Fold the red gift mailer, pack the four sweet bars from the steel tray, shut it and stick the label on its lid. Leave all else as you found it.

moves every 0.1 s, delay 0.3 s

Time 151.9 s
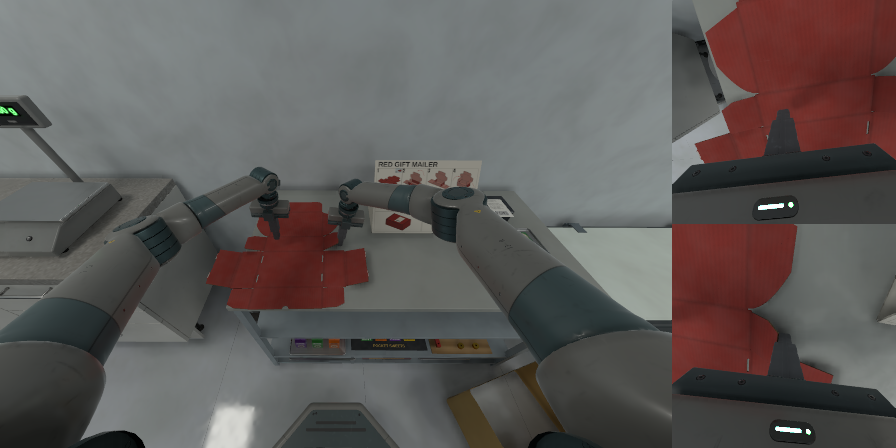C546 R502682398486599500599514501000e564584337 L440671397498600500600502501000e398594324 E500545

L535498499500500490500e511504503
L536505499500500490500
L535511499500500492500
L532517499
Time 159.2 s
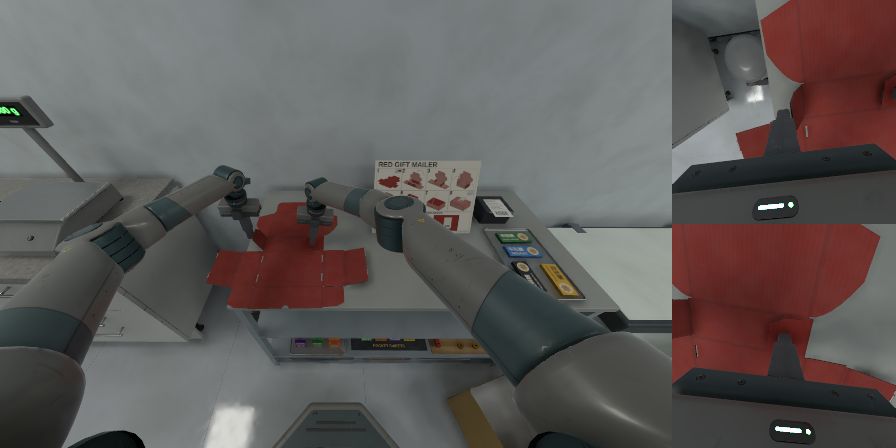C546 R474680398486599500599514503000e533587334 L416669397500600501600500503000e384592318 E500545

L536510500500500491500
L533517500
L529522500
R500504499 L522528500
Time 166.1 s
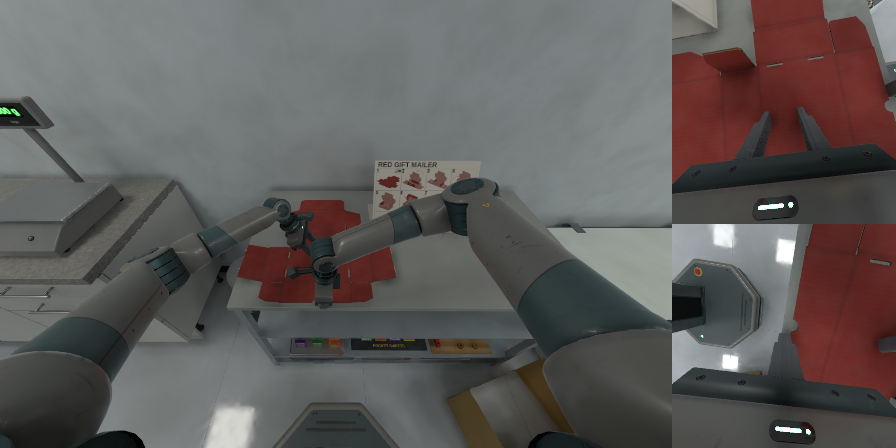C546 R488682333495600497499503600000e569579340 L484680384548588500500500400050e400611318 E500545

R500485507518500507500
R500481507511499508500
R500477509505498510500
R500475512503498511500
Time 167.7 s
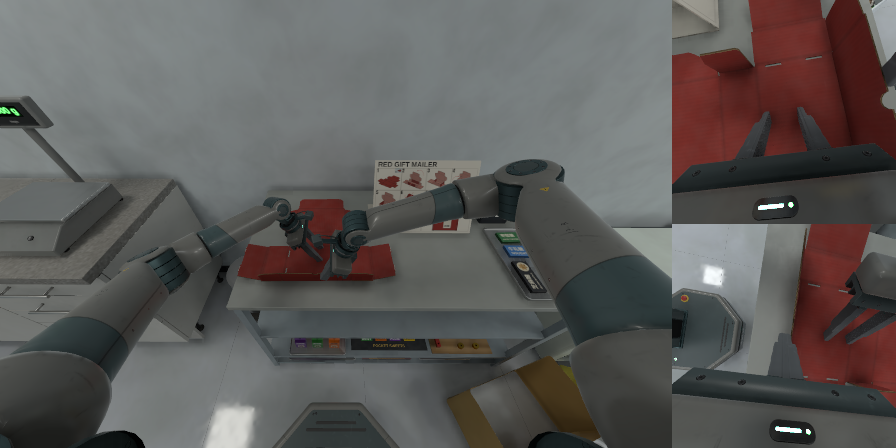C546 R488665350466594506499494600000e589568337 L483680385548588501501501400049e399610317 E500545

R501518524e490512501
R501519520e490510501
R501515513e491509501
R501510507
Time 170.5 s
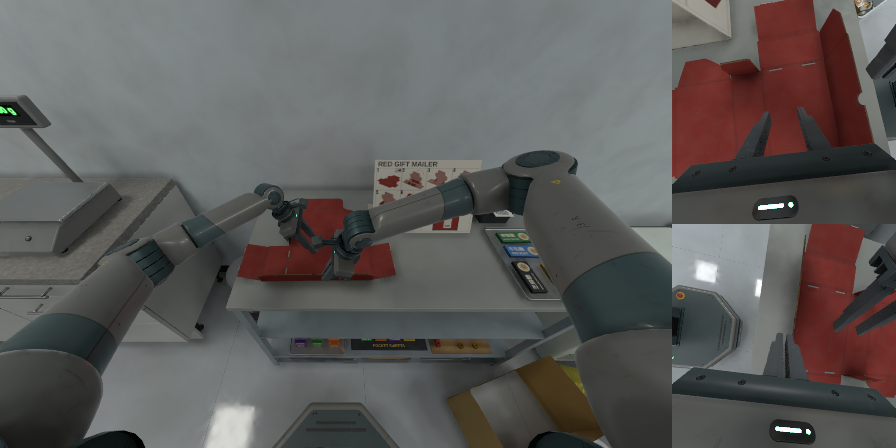C546 R491659345468594512499487599014e591562336 L478664383546589502502501400046e391602317 E500545

R551505507507504487500 L440506444512495521500
R551505507507505486508 L440508442512495521496
R552505507507505486500e510491497 L439508442512495521500
R549504507507504487500 L442507445512496520500
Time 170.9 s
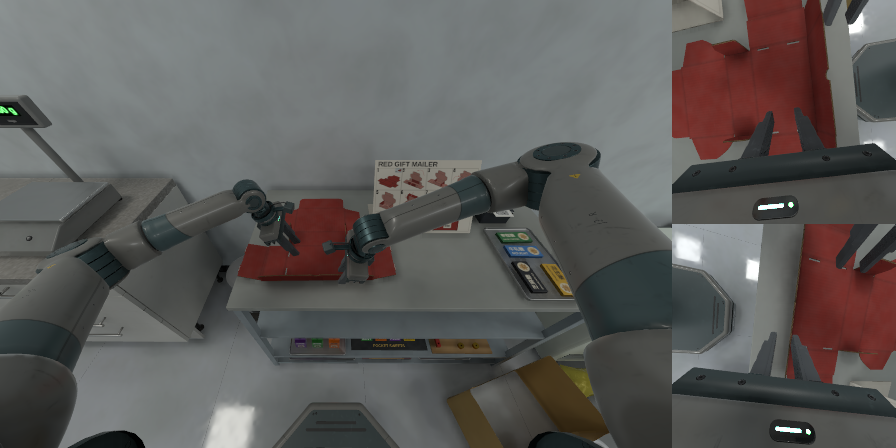C546 R505658346479596520501480598027e596559335 L462657371530594513505512401039e375596309 E500545

R537503505506503490500 L458504460509497515500
L476502476
hold
R503500500
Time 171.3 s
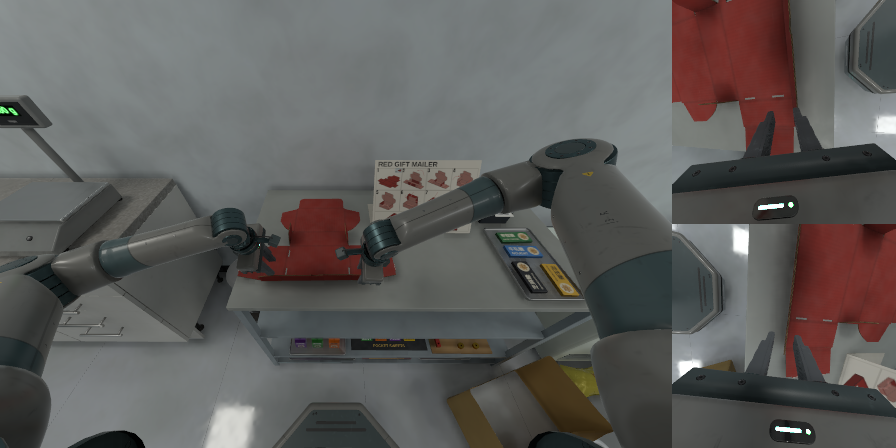C546 R521660348494596528502472596035e600556334 L443660353508596527506527404035e362594297 E500545

hold
hold
hold
hold
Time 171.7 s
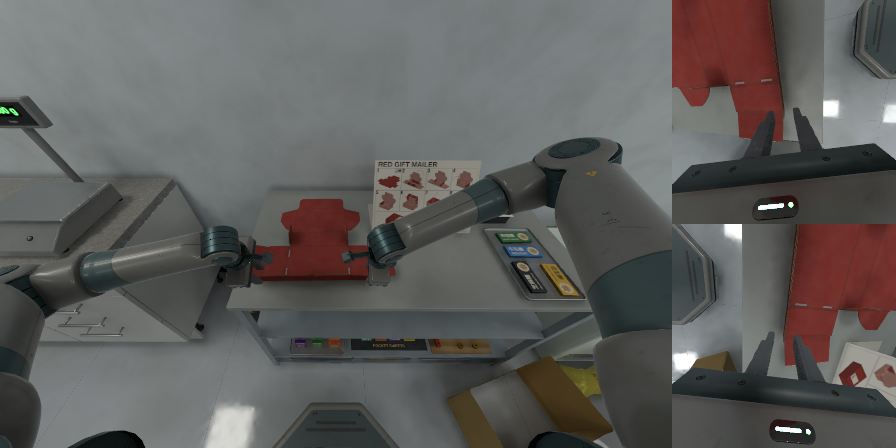C546 R526661349499595531502469595035e601556333 L437661348500595532505531405035e359594293 E500545

L501500499
R501500499
hold
hold
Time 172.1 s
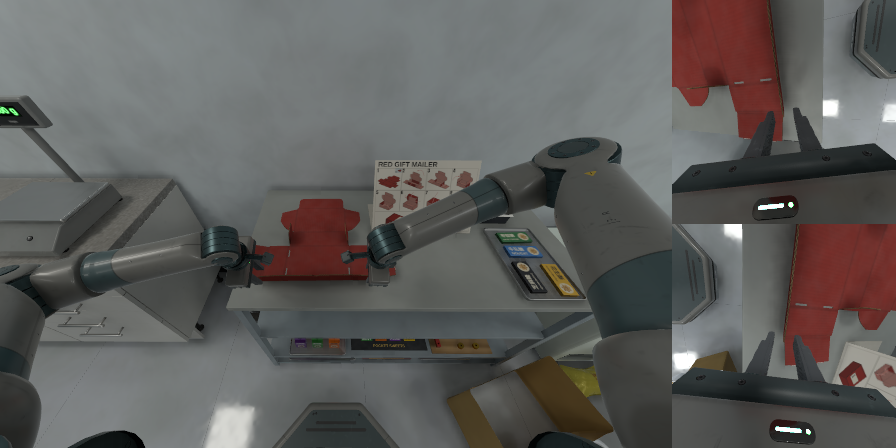C546 R526661349500595531502469595035e600556333 L437661348500595531505531405035e359594293 E500545

L501499499
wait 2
R501507502500500500494 L501507503500500501495
R502515505500499500489 L501515506500501501489
R502523508 L502522508
R502524509500498500483 L502523509500501501483
R501518507499498500500 L501516507499501500500
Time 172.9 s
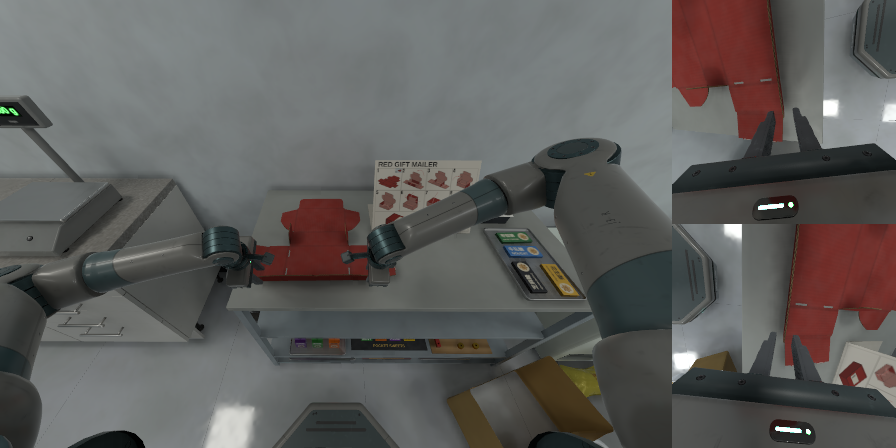C546 R526662350500595531502469595024e601556333 L437662348500595531505531405023e359594293 E500545

R501509504498498500500 L500508505499502501500
R500502503498492498500 L500502503499507502500
R500499504499485495500 L501499504499515505500
R500497508500475492500e487481506 L502497508500525508500
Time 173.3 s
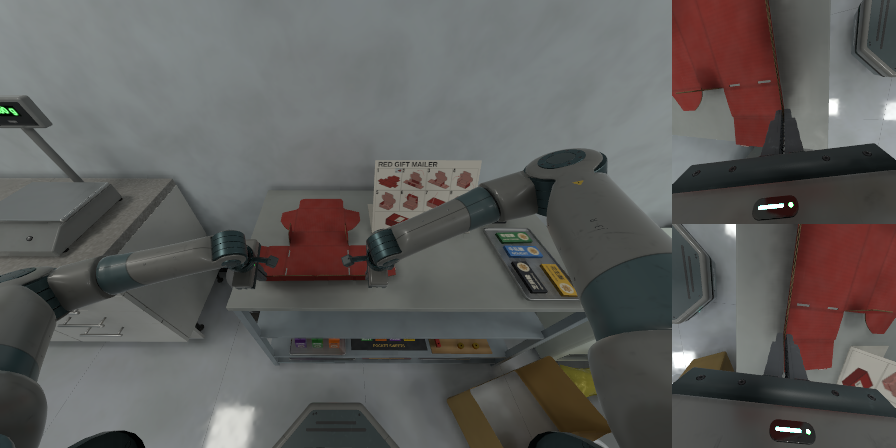C546 R526669352499595530500470595005e600561333 L438668351499595530503530405004e361597294 E500545

R498496512500467490500e489484505 L503495512500533510500
R496493517501458487500e489487505 L505494517500542513500
R492492520500452485497e491495503 L508493521500548515500
R487492522501446484500 L514492522500554517500
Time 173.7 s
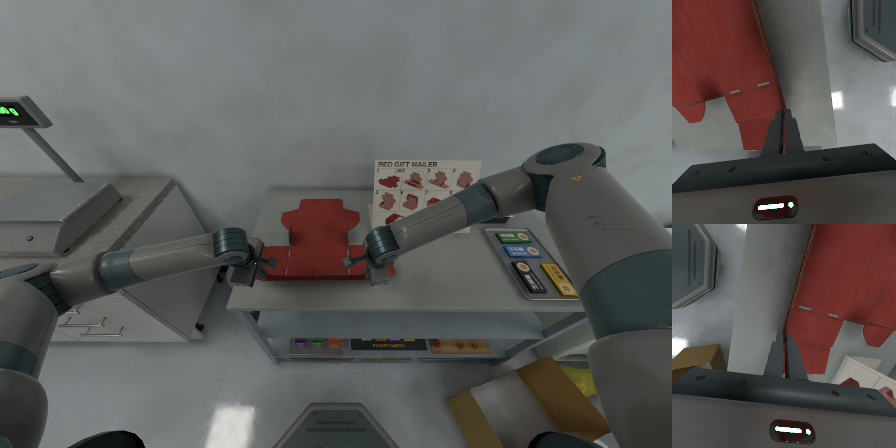C546 R526669354500596529482471594005e598559334 L438668353499595530485529406004e362596296 E500545

R484493521500442482505e475485508 L517492522500558518500
R480494520503440480505e471489509 L522493521502560520500
R476494518506439479500e469496509 L525493518505561522500
R471494514510438479497e470503508 L528495514509561522500
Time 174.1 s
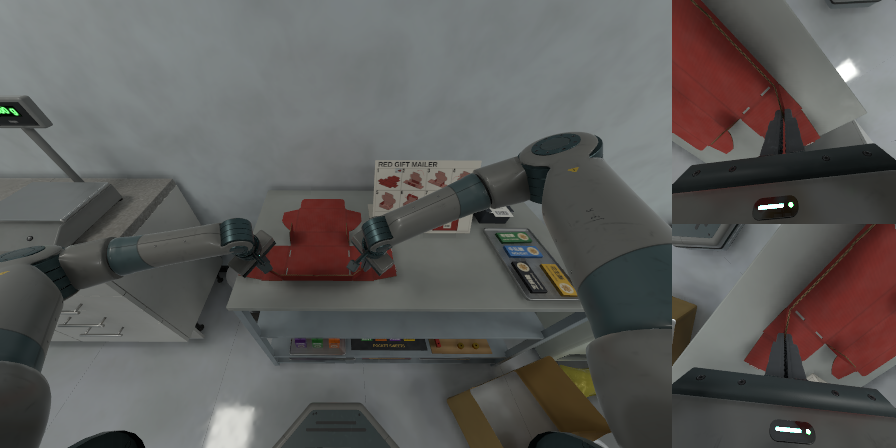C546 R523666361499596529434478572002e595555336 L440666359499595530437523426005e364591301 E500545

R469495510514438479500e475506507 L530496510513562521500
R469497504516438481505e483509504 L532497505515562519500
R468499499517437484500e494515502 L533500500516563517500e503489507
R467502493516437487500e505518499 L533503494515563514500e497489502
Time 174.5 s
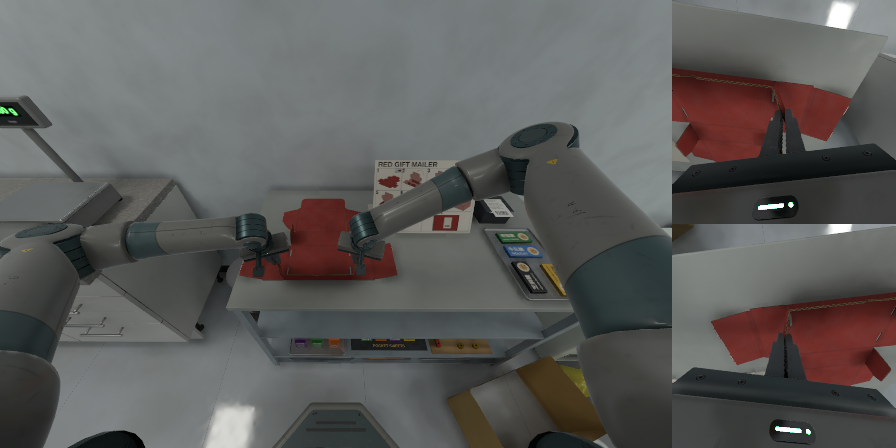C546 R515665366500594535401494515002e586552338 L448665365499593535402506481006e371586310 E500545

R468503488514438490500e513517497 L532504489513562511500e496490498
R472504484512441493500e518513495 L529504484511559509500e489483496
R476504480510445494500e521511494 L526505480509556506500e489481496
R482504479507453495500e517505495 L520504479507548505500e494478500
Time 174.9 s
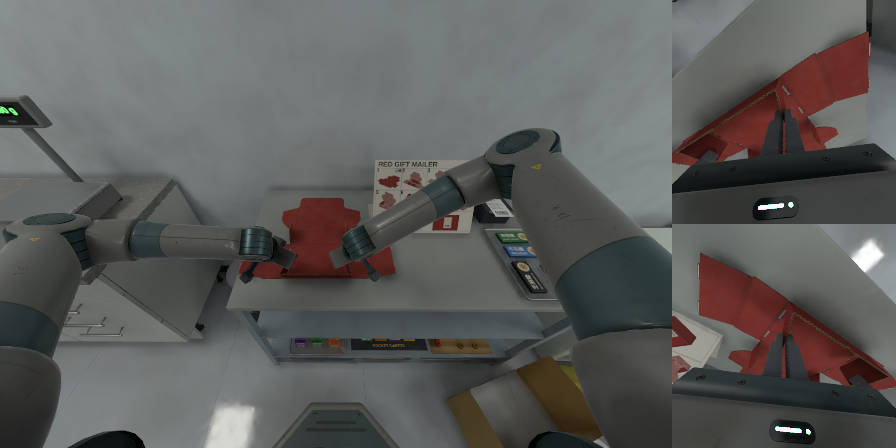C546 R505665366488588546414514451007e582555339 L458664365511587548412486546005e373582313 E500545

R486504480504461495497e512503497 L516504480504539505500e498480503
R490503483502472496500e505499499 L511503483502528505500e502482506
R494502487501481497505e499497500 L507502487500518504500
R496501491500489498505e500499500 L504501491499510502500
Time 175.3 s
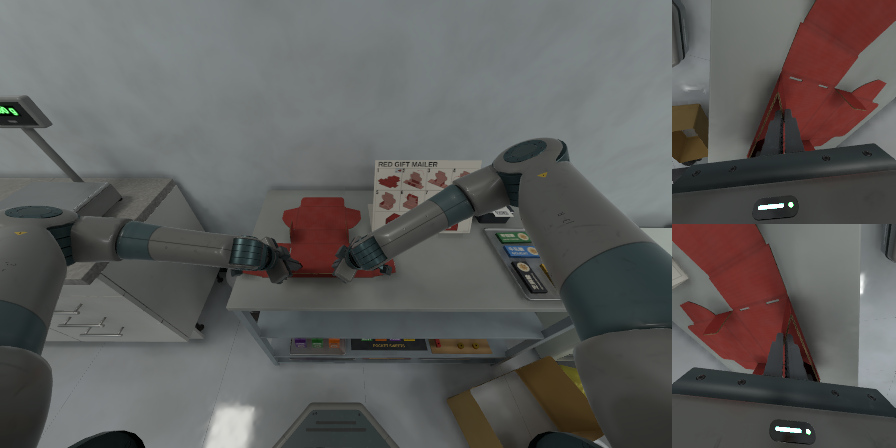C546 R498666361468585542455526414005e587559338 L466666360530584544452473584005e370576312 E500545

Re500500500 L502500495
hold
R501500498500500500497
hold
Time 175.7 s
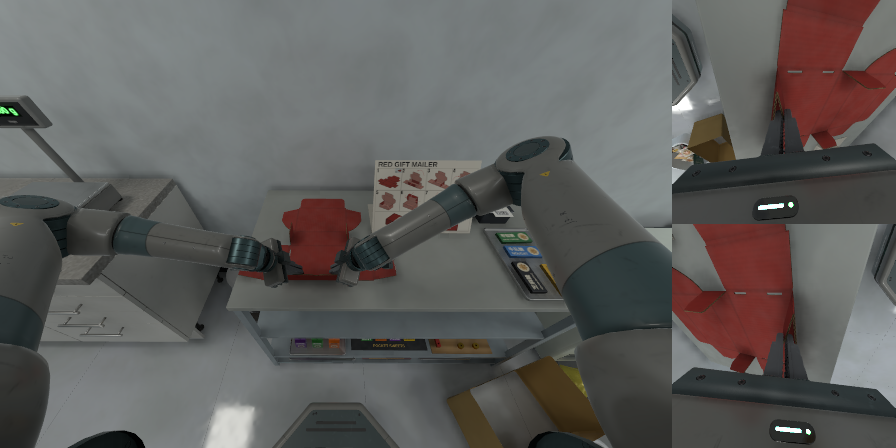C546 R496668357463586536475529407005e588558338 L468667357535585538471471591004e370572313 E500545

R501500499500500500505
R503497505500509502500 L498497504500490498500
R507494514499527506500 L493495513499473494500
R515492521497545509497 L485493520497455492500
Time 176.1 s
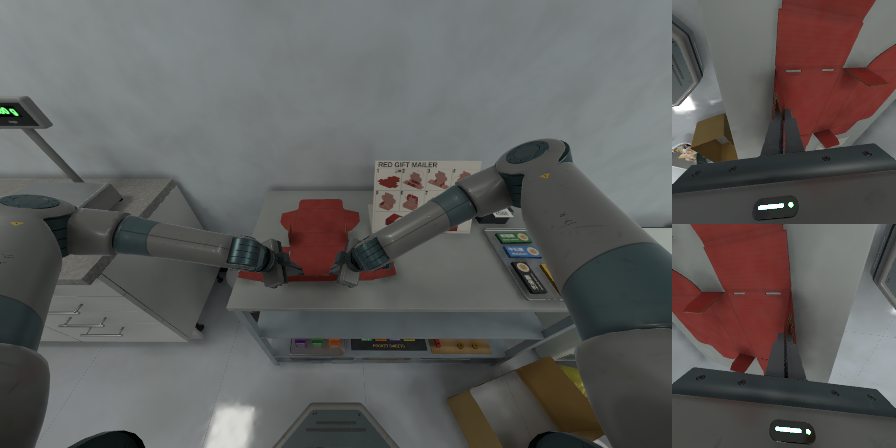C546 R496668357463586536476528407004e588559337 L468668356536586537472472592004e370572313 E500545

R522492523494559510500 L478492523494442491500
R529493522490566510505 L472492521491434490500
R534495517487569511500 L468493516489431489500
R532496511487564511515 L470494510488436488516
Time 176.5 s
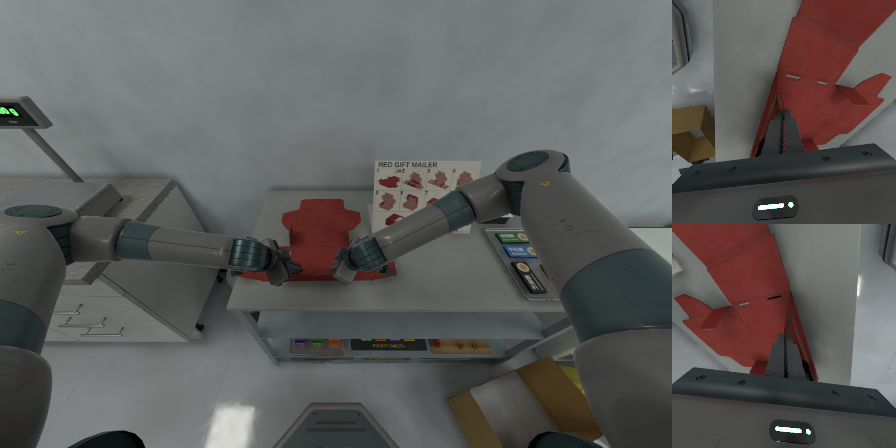C546 R498666361470585544448524418002e590564337 L465667360528585545445476580004e370576312 E500545

R527497505489553510500 L475496505490448489500
R520495499492539508515 L481495500492461491528
R514491496495527506500 L487491496495473494500
R509481491496527507506 L492482491496477494504
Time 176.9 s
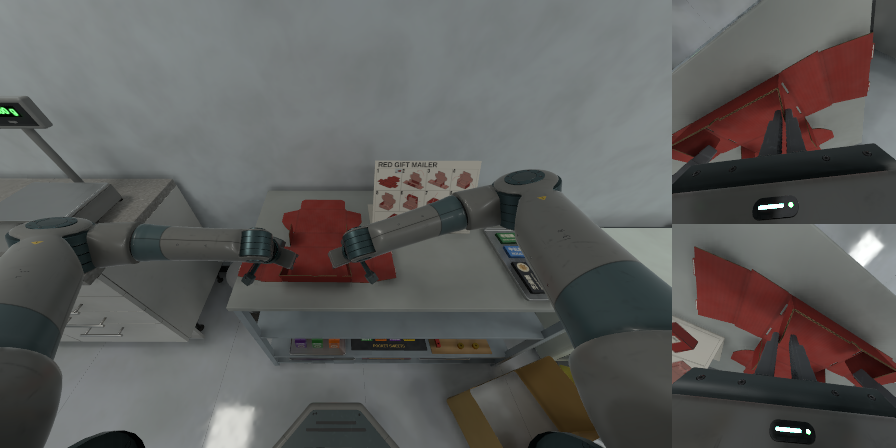C546 R507665367492589546405507470020e591572335 L456665365506589546404493526020e373583312 E500545

R504468487497536510500 L496472487497475493500
R499465488498548513510 L498468488497471492505
R494472494499557514500 L499473493496469492500
R490484501499561514508 L499482501495470493506
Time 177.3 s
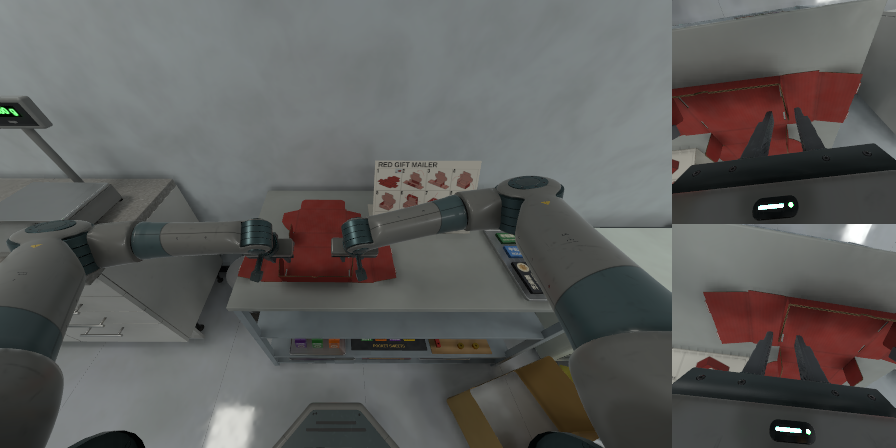C546 R511662365500591541400498504041e592575334 L452662364499591541400502494039e373585312 E500545

R488493506499563513500 L499491507493471494500
R487497508499563513509e465523503 L499496511493473495506
R486498508500563513500e466521502 L500498512492473495500
R485498507500563513509 L500498512492474495506
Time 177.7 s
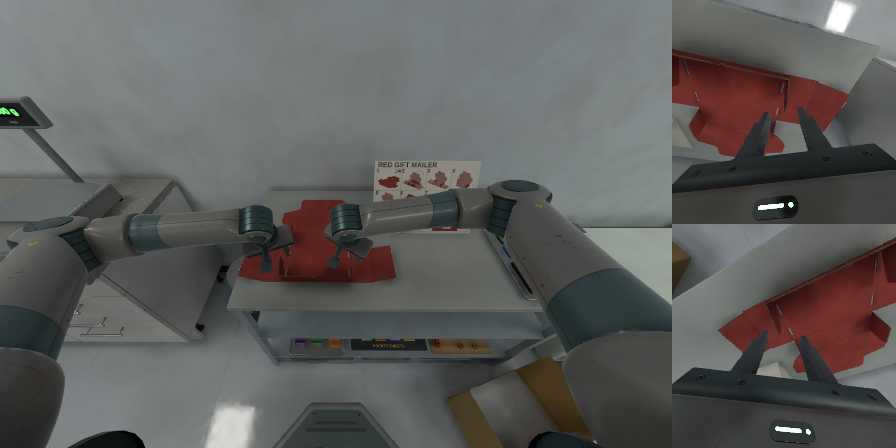C546 R509654364509593536421485559059e588578335 L451654363495593536408509462050e374584313 E500545

R484499507500563513500 L500498512492473495500
R484499507499563513508e471517500 L500499513493474495505
R484500507499563512500e475508501 L501499513493474495500
R483499508499563513509e478505501 L501499513492474495506
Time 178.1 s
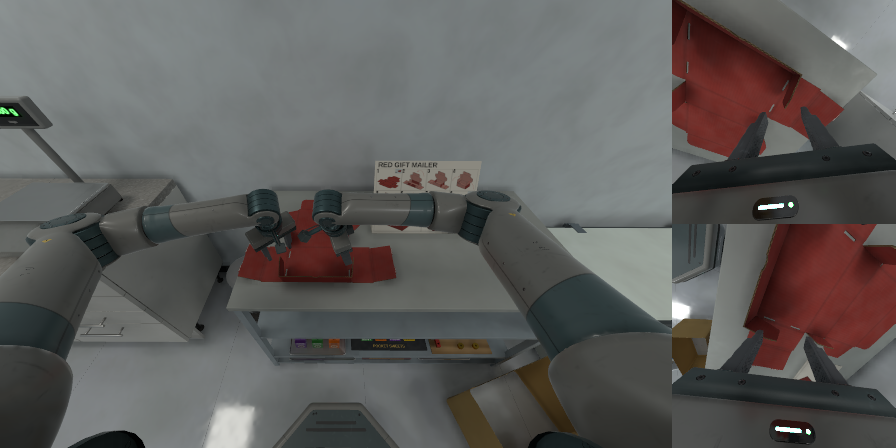C546 R505653367518595525479479595077e578585336 L451654367491596525423509437062e378585316 E500545

R482499508500563513500e481508499 L501499513492473495500
R481501508500563513512e483514497 L501499513492473495506
R482503508500563513500 L502499513492473496500
R482508509500561513504 L502499515492474496508
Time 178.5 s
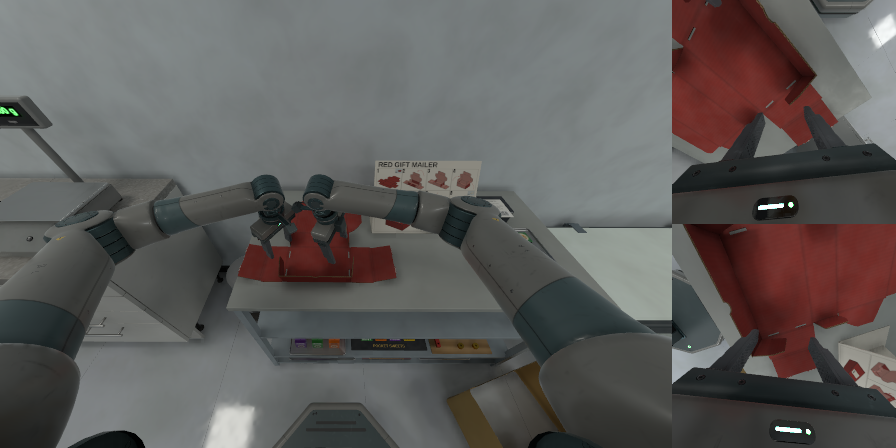C546 R500653369517598511547482587094e570588336 L450654371491599514445507417073e382586319 E500545

R483514509499558512500 L503499517492474495500
R486528508499548510500 L503500521492474495511
R490548505500533507500 L504501527492475496500
R494562502500519504500 L505503534492479497512
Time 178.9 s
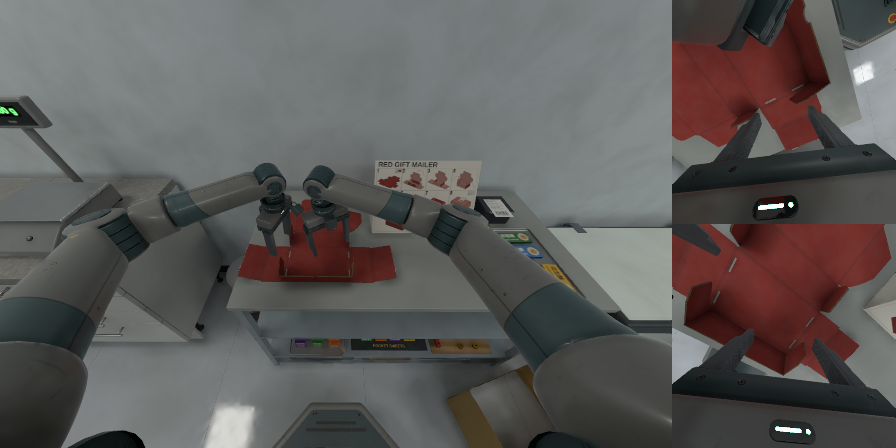C546 R493655372508600502592492538110e565593334 L451654376494600503472501404087e387587321 E500545

R498566500e491530485 L505505540493486498500
R500558500e492523487 L506506544494493499512
R501545499 L506507546496497500500
R501529499 L505505539497499500500
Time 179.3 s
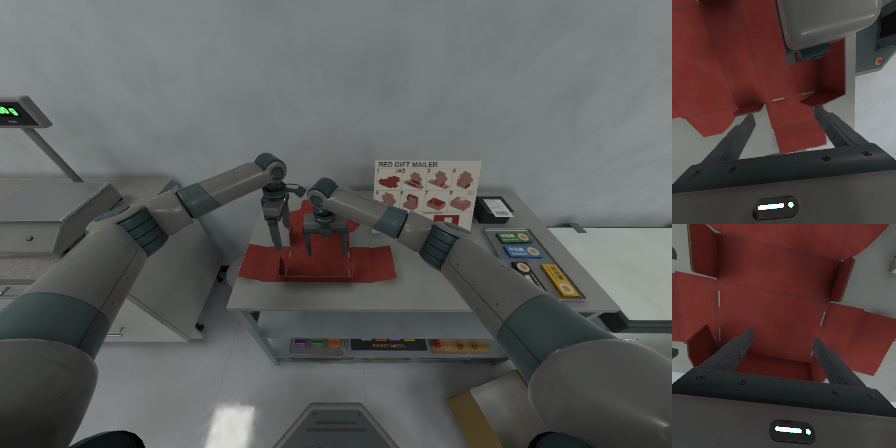C546 R490669374501600499600499502110e563603330 L452655385499600492497492400110e394587325 E500545

R501516498 L503503525
hold
L500501504
hold
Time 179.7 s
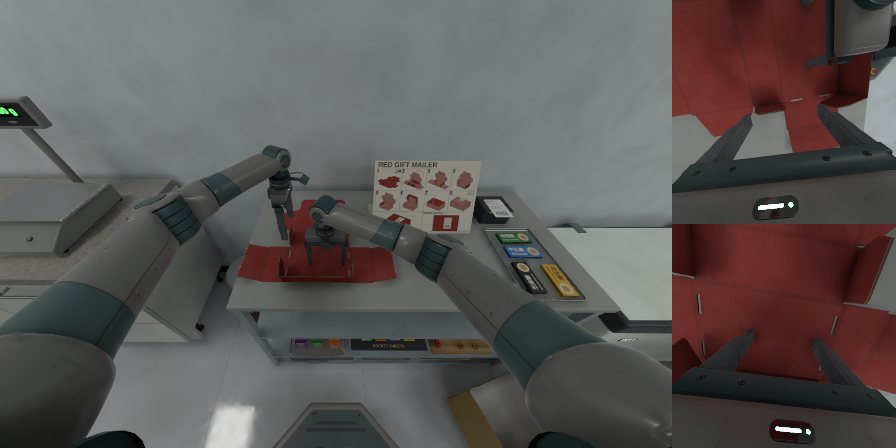C546 R490682375500600500600500501110e560609327 L453657398501599486501486401122e410585332 E500545

hold
hold
hold
hold
L499499501
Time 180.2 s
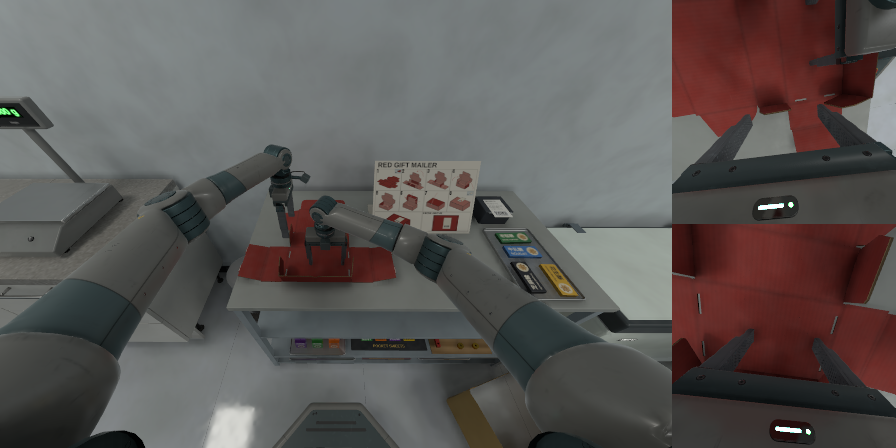C546 R490682375500600500600500501110e560609328 L453658401501599486501486401122e414585334 E500545

hold
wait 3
L500513498500501500500
L500526497
L500538495
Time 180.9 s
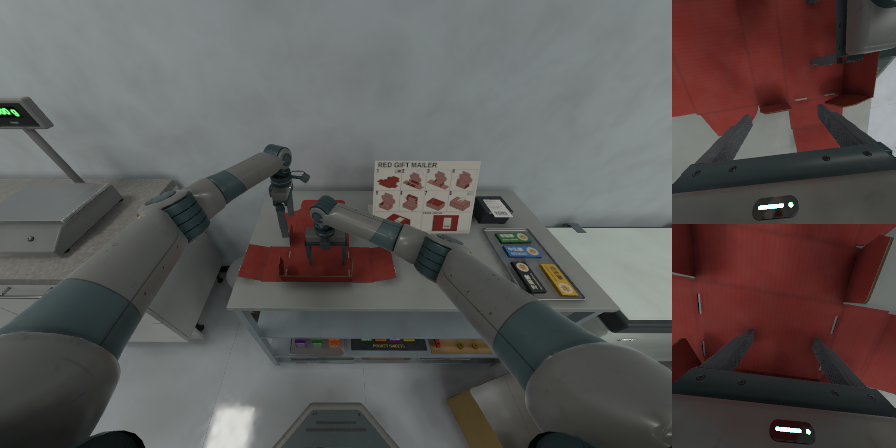C546 R490682375500600500600500501110e560609328 L453657401500599486501486401122e415584334 E500545

L500539495500501500500
L500529494
L501517493e500507498
L501505493
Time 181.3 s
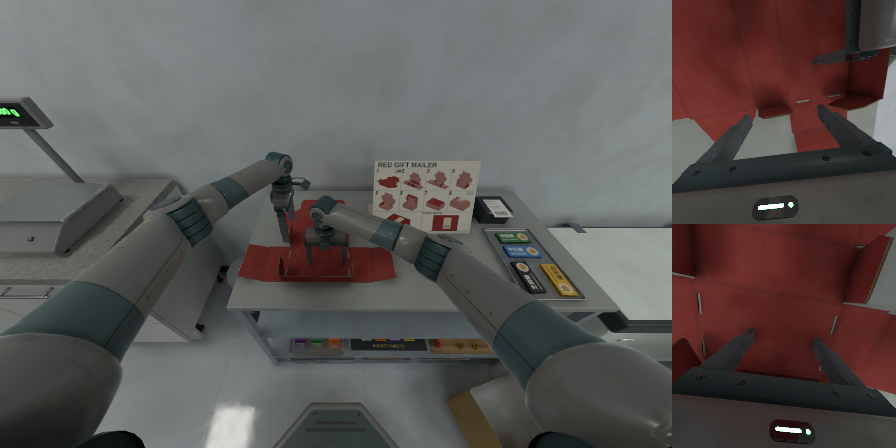C546 R490682375500600500600500501110e560609328 L453665400500599486500486401122e416587334 E500545

L500497492
L500492492
L499489490
L500486486
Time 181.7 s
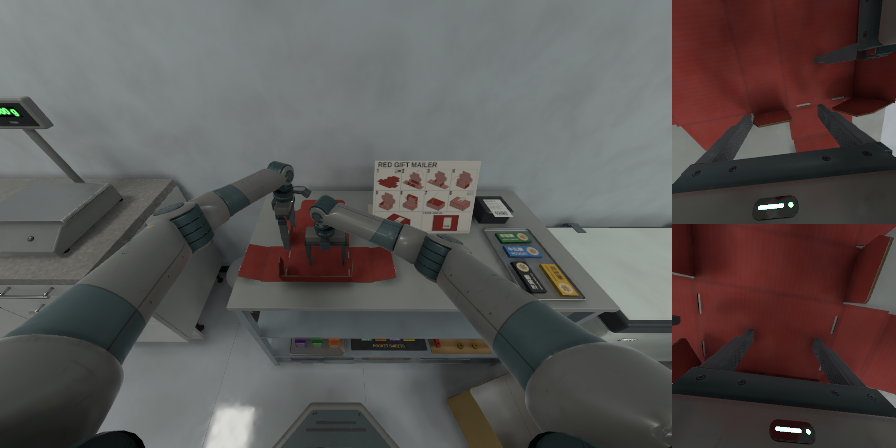C546 R490682375500600500600500501110e560609328 L453671398500599486500486401122e415591332 E500545

L500484483
L499484479
L498485475
L497487472
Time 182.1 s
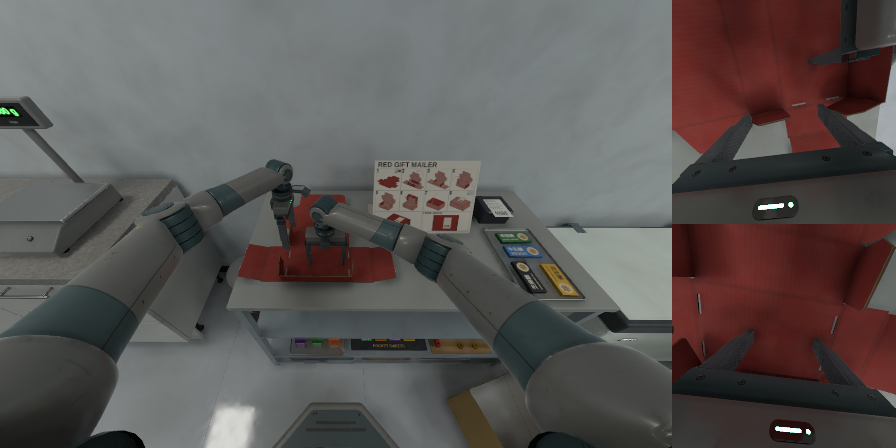C546 R489682375500600500600500501110e560609328 L453667396500599487500487401123e411590331 E500545

L497489471
L497492470
L497495470
L498499476
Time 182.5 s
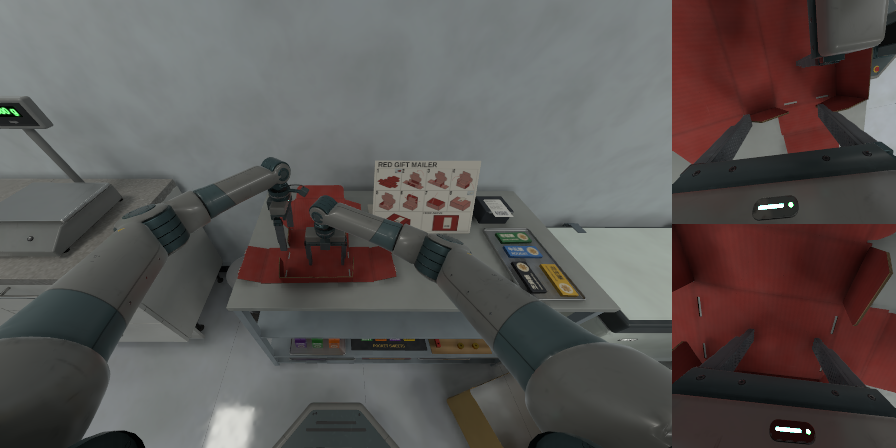C546 R489682375500600500600500501110e560609328 L452662390500599488500488401124e403589329 E500545

hold
hold
hold
hold
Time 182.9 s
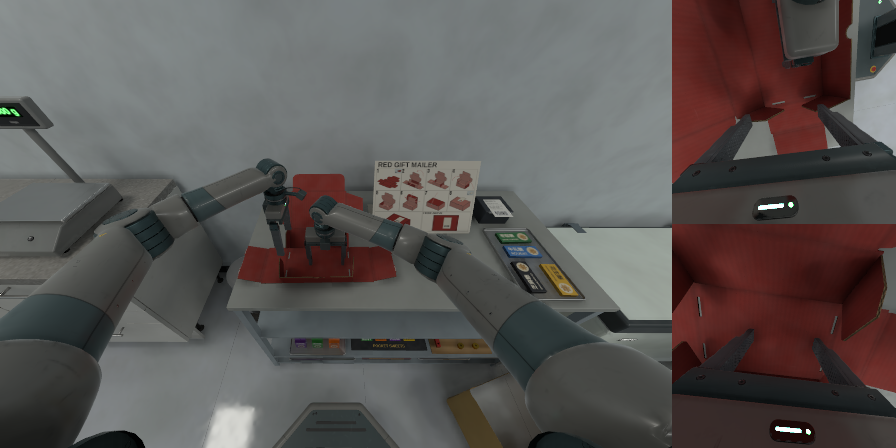C546 R489682375500600500600500501110e560609328 L452659383500599489500489401123e396590326 E500545

L499504490498498500500
L499504485499497500500
L498506479500497500500
L498507477502498501500
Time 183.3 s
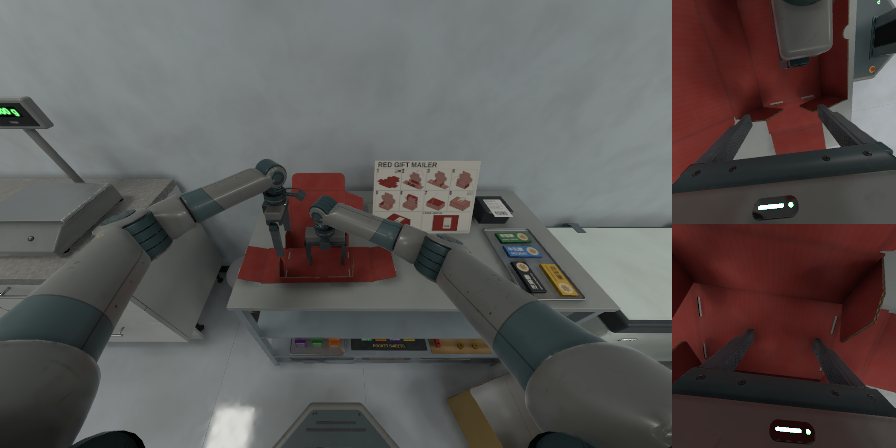C546 R489682375500600500600500501110e560609328 L452659382501599489500489401123e395590326 E500545

L498510478504499501500
L500513480506499500500
L500513485505500500500
L500513490502500500495e494504494
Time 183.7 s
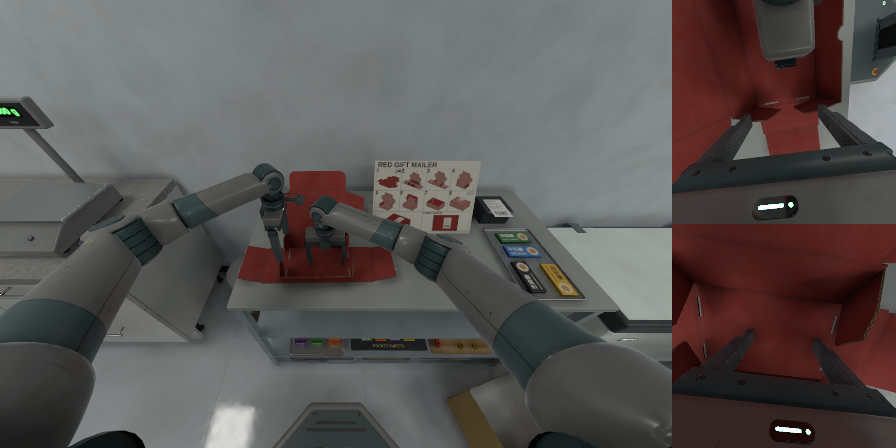C546 R489682375500600500600500501110e560609328 L451659377501600493502493400123e391591323 E500545

L500512495500500500500
L500512498498500500485
L500514498499500500500
L500514499500500500486
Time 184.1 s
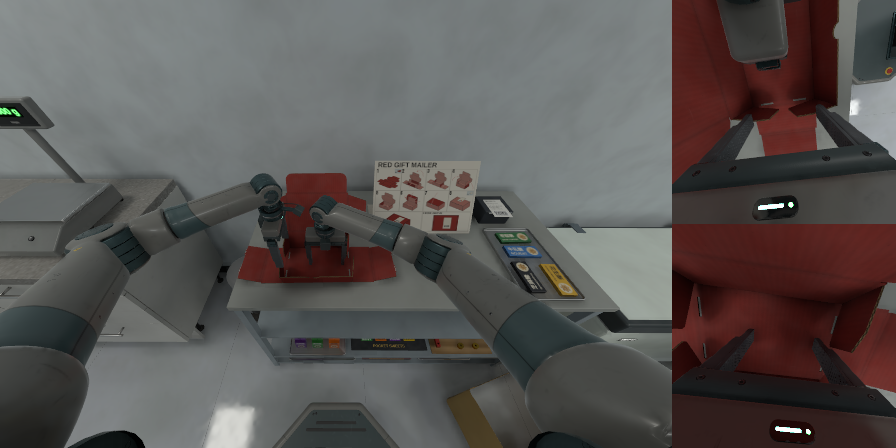C546 R490682376500600500600500501110e560610328 L451661374500600501503501400118e386593319 E500545

L500515500
L500514501500500500487
hold
L500511501499500500490
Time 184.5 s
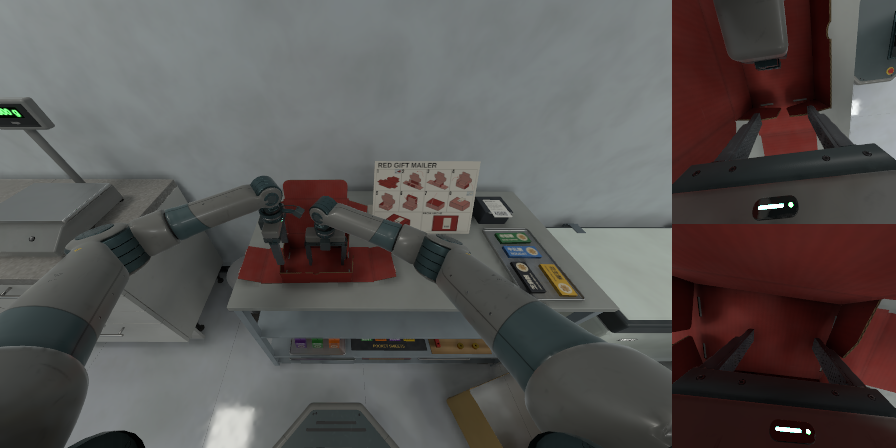C546 R489682376500600500600500501110e560610328 L451663374500600502503502400086e385594319 E500545

hold
L500509502500500500490
hold
hold
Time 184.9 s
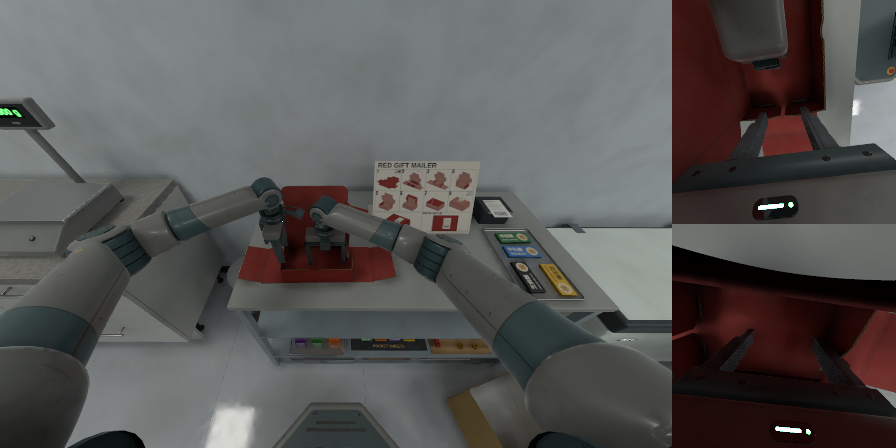C546 R489682376500600500600500501110e560610329 L451664374500600501502501400062e386594319 E500545

hold
R501483497
R501455495
R501428495500499500500
R505415495501498500474e516464517
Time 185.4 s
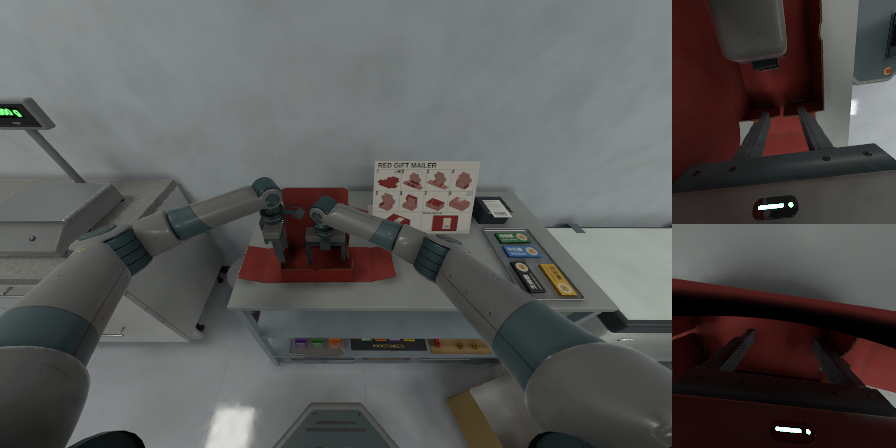C546 R489682376500600500600500501110e559610329 L451665374500600500502500400053e386594320 E500545

R524426498503498501500 L500507500
R548444503506499502460 L500506500
R572467509509499504468 L500504500
R587484512511499504460 L500503500501500501508
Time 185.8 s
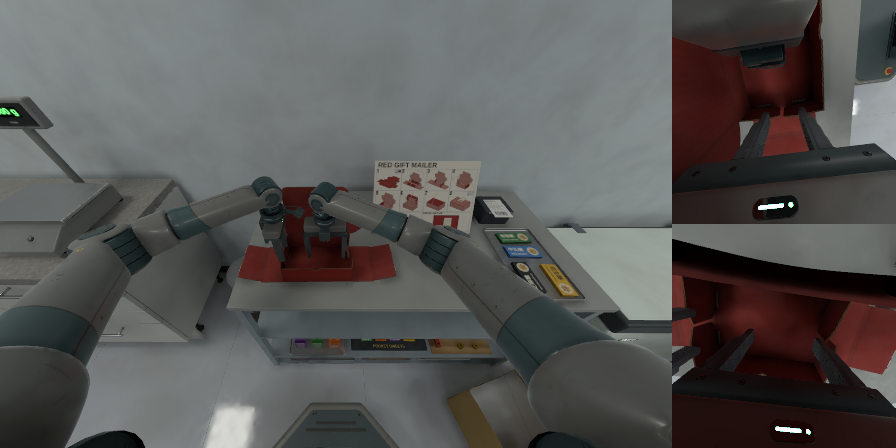C546 R490666374500600501600500502106e563604331 L451664373501600500502500400053e386594319 E500545

R594497513512499505468
R596503514512499504475e590500464 L500503499501500501517
R593512516511500503500e582501460
R587521517510500502500e569502460
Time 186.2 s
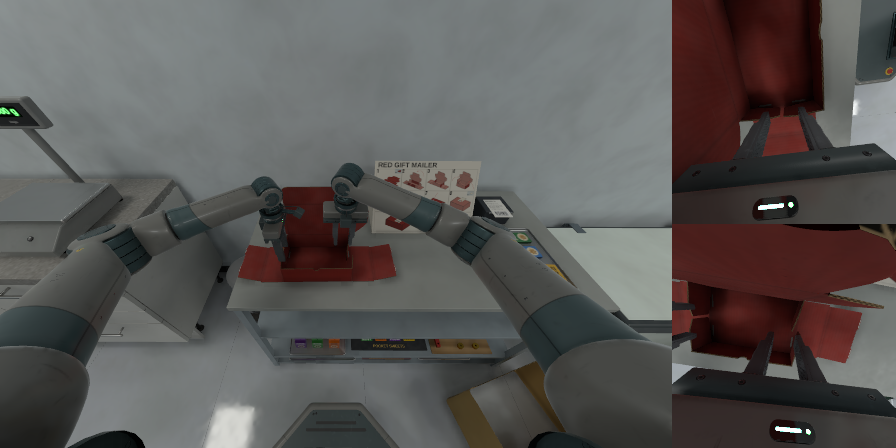C546 R508652376497600509600503503026e584599330 L451664373501600500502500400053e386594318 E500545

R577534518508500500500e552507463
R565543518506500499500e536511469
R550550515504501498500e520514477
R535552512503501498500
